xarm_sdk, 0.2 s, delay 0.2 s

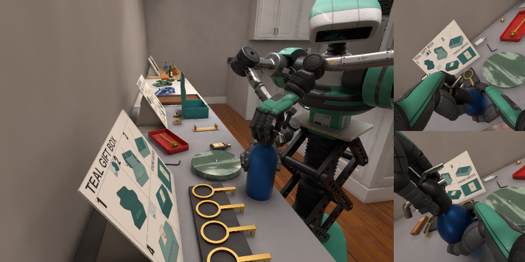R 519 113 906, 59 68 -42, 76 -65 0, 77, tips 15 1 124, 21 92 125, 4 94 125, -12 93 121, -28 91 109. L 513 109 1008, 1 1 -100, -95 32 0, 39, tips 17 -22 124, 22 -75 126, 4 -76 126, -13 -67 122, -28 -68 109. Base. Camera 996 523 1256, -47 -80 -37, -86 50 1
right.set_servo_cartesian([519.5, 113.3, 906.1, 179.8, -65.0, 49.3])
right.set_gripper_position(681)
right.move_thumb(14.9, 1.0, 124.2)
right.move_index(21.0, 91.5, 125.3)
right.move_middle(4.5, 94.4, 124.9)
right.move_ring(-11.8, 93.4, 121.1)
right.move_little(-27.6, 90.7, 108.7)
left.set_servo_cartesian([513.0, 108.5, 1007.9, -179.8, 0.5, -108.9])
left.set_gripper_position(342)
left.move_thumb(16.8, -21.8, 124.2)
left.move_index(22.0, -74.9, 125.5)
left.move_middle(4.0, -75.9, 125.7)
left.move_ring(-12.5, -66.8, 122.0)
left.move_little(-27.9, -68.2, 109.1)
base.move(0.0, 0.0, 0.0)

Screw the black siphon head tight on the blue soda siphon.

right.set_servo_cartesian([520.1, 113.4, 906.0, 180.2, -65.1, 49.1])
right.set_gripper_position(548)
right.move_thumb(17.8, 47.0, 117.2)
right.move_index(19.3, 64.2, 124.1)
right.move_middle(4.9, 81.7, 124.2)
right.move_ring(-11.3, 86.5, 121.5)
right.move_little(-27.6, 90.8, 109.1)
left.set_servo_cartesian([511.5, 110.7, 1007.3, -180.2, 0.3, -127.1])
left.set_gripper_position(208)
left.move_thumb(15.8, -52.6, 114.2)
left.move_index(20.9, -51.0, 119.6)
left.move_middle(4.1, -61.9, 121.7)
left.move_ring(-12.6, -66.7, 122.0)
left.move_little(-27.9, -68.0, 109.1)
base.move(0.0, 0.1, 0.0)
